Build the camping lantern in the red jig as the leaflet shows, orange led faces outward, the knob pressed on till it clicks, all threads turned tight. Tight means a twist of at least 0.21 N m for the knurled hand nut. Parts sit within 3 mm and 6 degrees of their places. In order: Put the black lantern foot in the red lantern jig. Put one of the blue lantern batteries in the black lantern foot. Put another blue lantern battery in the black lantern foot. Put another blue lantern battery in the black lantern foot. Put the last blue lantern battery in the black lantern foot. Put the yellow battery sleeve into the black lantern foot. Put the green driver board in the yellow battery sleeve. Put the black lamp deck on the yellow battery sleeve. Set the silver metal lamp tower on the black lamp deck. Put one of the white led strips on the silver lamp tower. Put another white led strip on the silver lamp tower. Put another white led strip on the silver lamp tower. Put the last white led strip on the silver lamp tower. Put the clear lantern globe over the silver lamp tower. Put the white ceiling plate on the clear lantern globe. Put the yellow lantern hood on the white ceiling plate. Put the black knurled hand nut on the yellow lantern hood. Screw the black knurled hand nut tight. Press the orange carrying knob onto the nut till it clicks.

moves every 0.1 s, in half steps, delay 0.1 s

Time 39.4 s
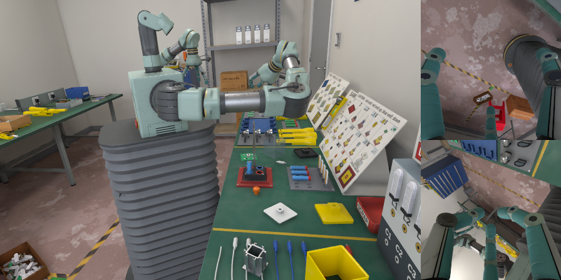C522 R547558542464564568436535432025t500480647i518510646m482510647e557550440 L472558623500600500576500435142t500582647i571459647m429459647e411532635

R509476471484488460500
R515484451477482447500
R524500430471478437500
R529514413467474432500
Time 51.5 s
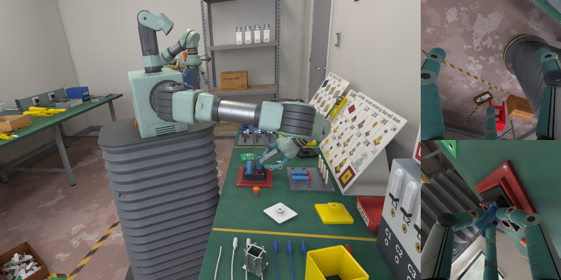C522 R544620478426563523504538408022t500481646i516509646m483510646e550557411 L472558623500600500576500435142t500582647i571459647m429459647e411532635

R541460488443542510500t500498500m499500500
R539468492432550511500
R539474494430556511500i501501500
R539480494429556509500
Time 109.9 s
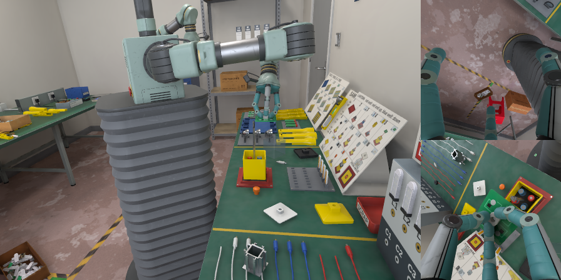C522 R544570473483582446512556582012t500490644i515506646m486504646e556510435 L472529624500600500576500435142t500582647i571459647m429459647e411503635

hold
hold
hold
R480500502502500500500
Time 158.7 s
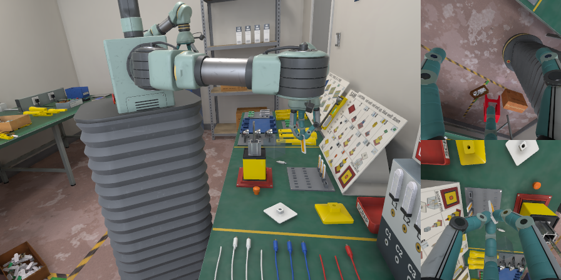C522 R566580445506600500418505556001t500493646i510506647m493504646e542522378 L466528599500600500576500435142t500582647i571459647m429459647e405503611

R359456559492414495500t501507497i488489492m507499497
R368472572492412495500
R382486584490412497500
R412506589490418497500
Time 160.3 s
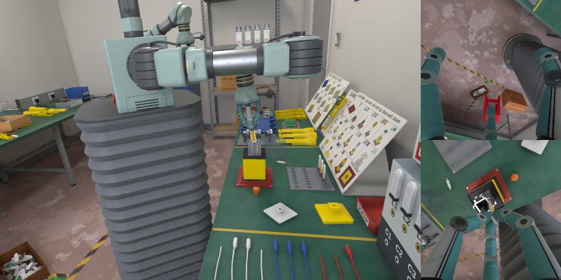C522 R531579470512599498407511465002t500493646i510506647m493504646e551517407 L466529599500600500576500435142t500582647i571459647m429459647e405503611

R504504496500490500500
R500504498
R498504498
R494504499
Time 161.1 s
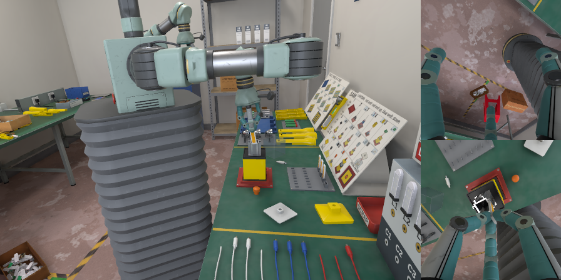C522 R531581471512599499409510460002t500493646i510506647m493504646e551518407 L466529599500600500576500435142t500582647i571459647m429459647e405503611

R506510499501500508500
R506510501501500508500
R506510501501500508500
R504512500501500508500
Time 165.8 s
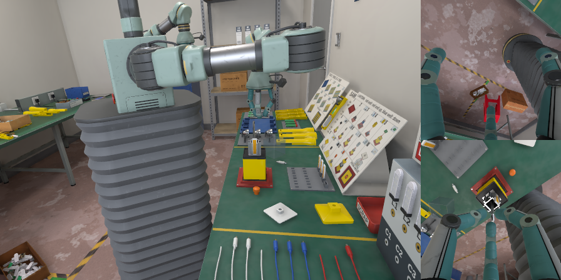C522 R538568471500600500402500481016t500484647i514508647m486508647e549513400 L466529599500600500576500435142t500582647i571459647m429459647e405503611

R638536466500590500500
R643548465500590500500
R643562465500590498500
R638572466498588498500
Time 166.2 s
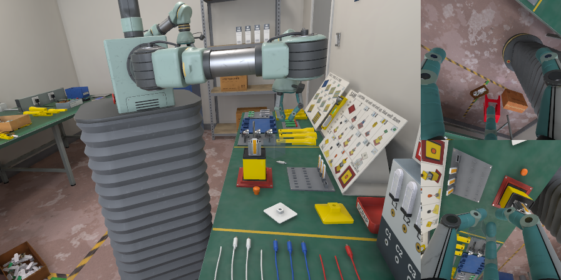C522 R563573466499600500407499538017t500484647i514508647m486508647e549517396 L467529599500600500576500435142t500582647i571459647m429459647e405503611

R630588468498588498500
R618600470498584498500
R593612476500578498500
R568614483500566496500
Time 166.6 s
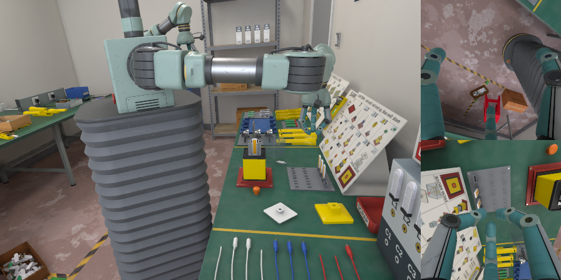C522 R583584461499600500433500574017t500484647i514508647m486508647e549526400 L466529599500600500576500435142t500582647i571459647m429459647e405503611

R541598490500546496500
R521574494500528496500
R506542497500512498500
hold
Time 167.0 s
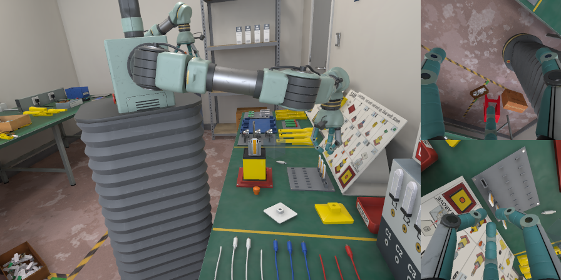C522 R595604459499600500465500594017t500484647i514508647m486508647e549537406 L467529599500600500576500435142t500582647i571459647m429459647e405503611

R498504500
hold
hold
hold
R498514500
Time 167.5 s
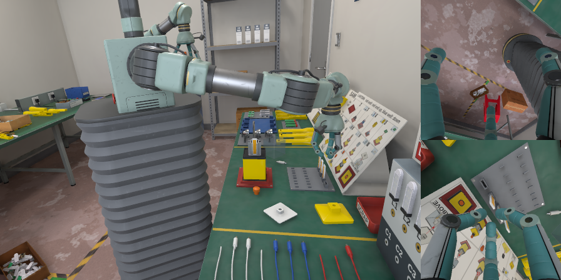C522 R595606459500600500467500594017t500484647i514508647m486508647e548538406 L466529599500600500576500435142t500582647i571459647m429459647e405503611

R496530500
R496548500500498500500
R496554498
R498548498
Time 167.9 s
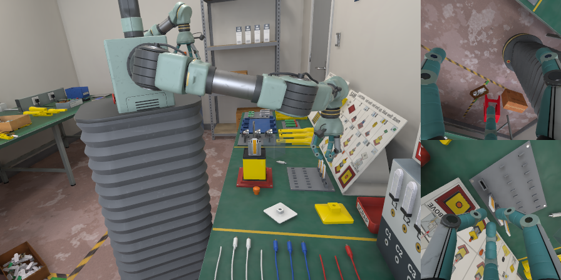C522 R595611459500600500466500594017t500484647i514508647m486508647e548541407 L466529599500600500576500435142t500582647i571459647m429459647e405503611

R498538498
R498520498
hold
hold
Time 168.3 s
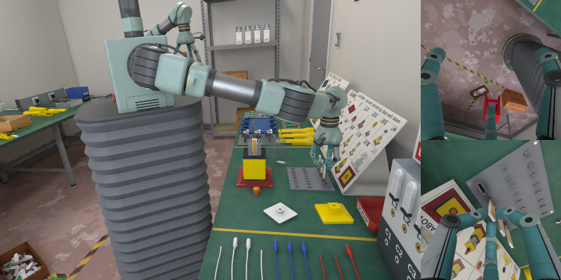C522 R595618459500600500466500594017t500484647i514508647m486508647e547545409 L467529599500600500576500435142t500582647i571459647m429459647e405503611

R498498498t500505500i496498500m503498500
Rt500506500i496497500m504497500
Rt500506500i495497500m504497500
Rt500506500i495497500m504497500
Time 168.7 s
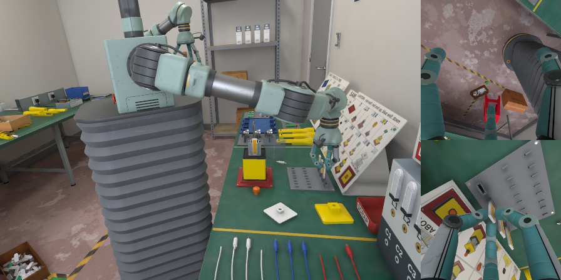C522 R595618459500600500466500594011t500487647i512507647m488507647e547545409 L466529599500600500576500435142t500582647i571459647m429459647e405503611

Ri497498500m505497500
Rt500500499i500500499
Rt500504497i494496496m504498497
Rt500507496i489493494m507497495
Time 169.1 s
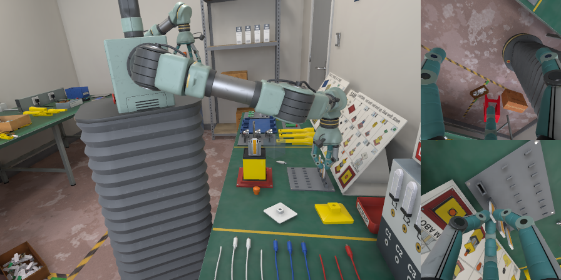C522 R595618459500600500466500594005t500491648i510506648m491505647e547545409 L466529599500600500576500435142t500582647i571459647m429459647e405503611

Rt500509496i487492493m508497495
R498492498
R498484498i490493494
R498474498
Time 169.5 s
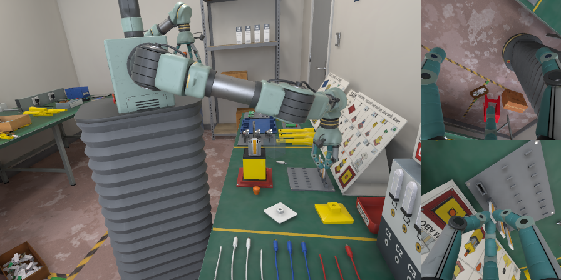C522 R595618459500600500466500594002t500492646i509506647m492504646e547545409 L466529599500600500576500435142t500582647i571459647m429459647e405503611

R498468498
R498466498
R498466498
R498476498
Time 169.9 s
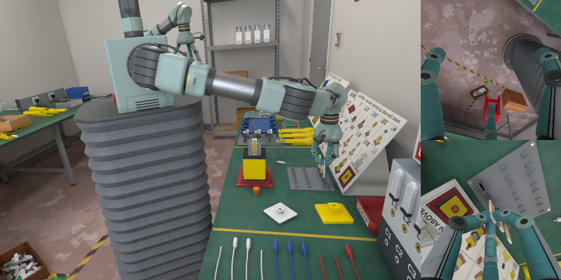C522 R595614459500600500466500594002t500493646i509506647m492503646e547543408 L466529599500600500576500435142t500582647i571459647m429459647e405503611

hold
Ri490492494m508499496
hold
hold
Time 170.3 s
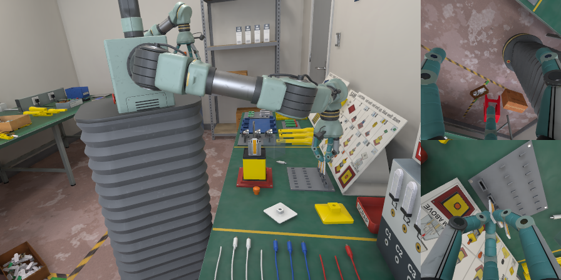C522 R595611459500600500466500594002t500493646i509506647m493504646e548541407 L466529599500600500576500435142t500582647i571459647m429459647e405503611

R494476485
R485452472
R471416453
R454394439498498500500
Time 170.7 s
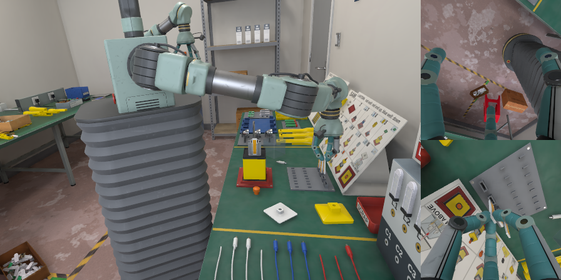C522 R594609458500600500466500594002t500493646i510506647m493504646e548540405 L467529599500600500576500435142t500582647i571459647m429459647e405503611

R435378435t501506497i490491493
R418374439496498500500
R398376453496498502500
R383384465494498501500
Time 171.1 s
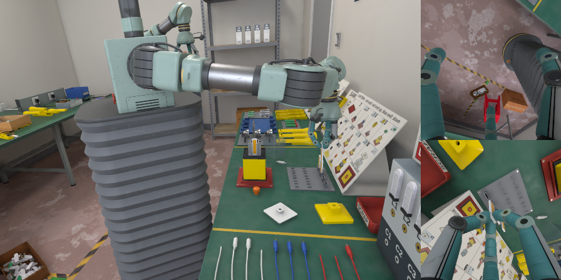C522 R585590448501600499465502594002t500493646i510506647m493504646e546529390 L466528599500600500576500435142t500582647i571459647m429459647e405503611

R369396484494498501500
R359408501492498501500
R353424521492498501500
R349438540492498503500t501506497i489491493m507500497
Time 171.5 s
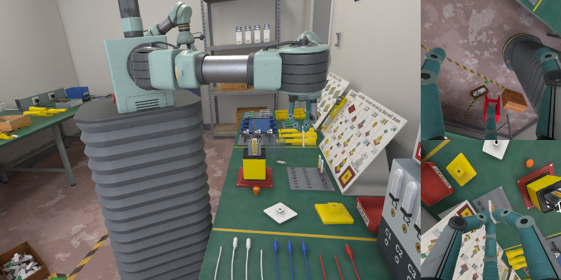C522 R565572444502600496464505593002t500493646i510506647m493504646e542520380 L466528599500600500576500435142t500582647i571459647m429459647e405503611

R351460563492498503500
R359478582492496501500
R376504605492496501500
R401526622492496501500
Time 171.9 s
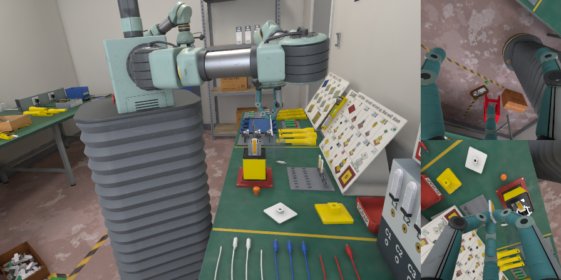C522 R541564452502600491463509592002t500493646i510506647m493504646e546516388 L466528599500600500576500435142t500582647i571459647m429459647e405503611

R434550626
R466562615496500502500
R488566579
R498558542500500500500
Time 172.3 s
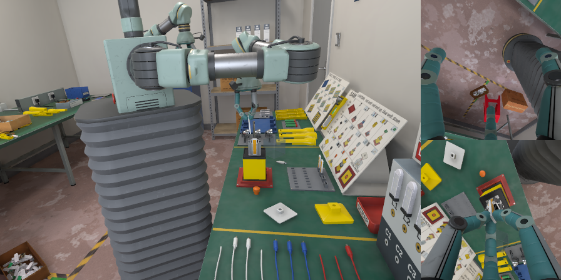C522 R528571472502599486461513591002t500493646i510506647m493504646e551522415 L466529600500600500576500435142t500582647i571459647m429459647e406503611

R499538512
R498518500
hold
hold
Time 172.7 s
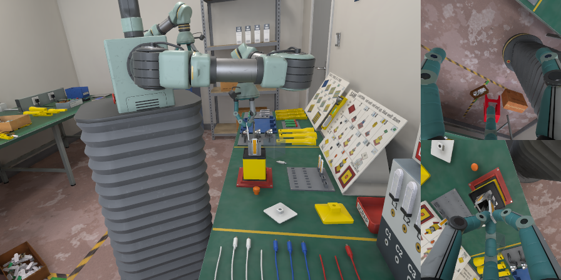C522 R528579478502599486461514591002t500493646i510506647m493504646e551527421 L466528599500600500576500435142t500582647i571459647m429459647e406503611

Rt501506497i489490493m506501498
hold
R500500498500498500500
R500504496500496502500
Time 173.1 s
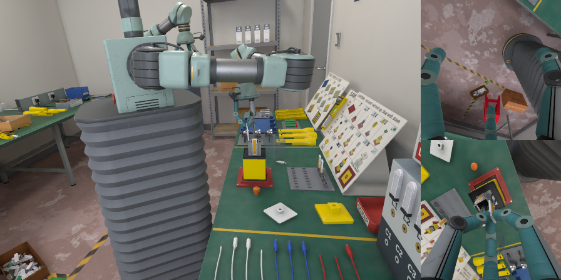C522 R528579478502599486461514591002t500493646i510506647m493504646e551527421 L466529599500600500576500435142t500582647i571459647m429459647e405503611

R500506496
R500506498
R500504502500498500500
R500504504
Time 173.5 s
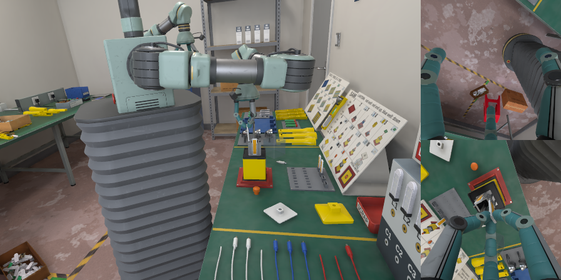C522 R528580478501599486460513591002t500493646i510506647m493504646e551528420 L466529599500600500576500435142t500582647i571459647m429459647e405503611

R500504502502498500500
R500506496504500500500
R501508492506500501500
R503510488508500501500
